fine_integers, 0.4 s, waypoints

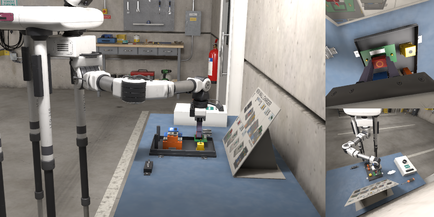R 733 89 66, -1 0 -100, 21 -98 0, 35. Base. Camera 1006 -1517 584, -26 94 -24, 96 27 1
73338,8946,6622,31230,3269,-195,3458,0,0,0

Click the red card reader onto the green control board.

73295,8969,5904,31214,3123,-104,2391,31,-3,-1
